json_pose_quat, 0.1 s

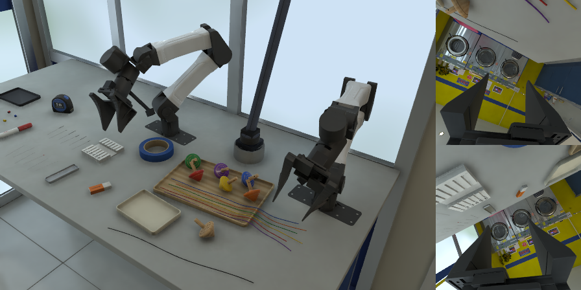R 284 -317 110, 81 19 -56, -3 96 27, 75. L 274 299 133, 90 -2 -44, -11 96 -27, 75. Camera 933 603 750, -66 -52 -54, -63 78 2
{"right": {"position": [0.284, -0.317, 0.110], "rotation": [0.452, 0.048, 0.881, 0.130], "gripper": 0.075}, "left": {"position": [0.274, 0.299, 0.133], "rotation": [0.522, -0.118, 0.840, -0.086], "gripper": 0.075}}

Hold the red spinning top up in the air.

{}
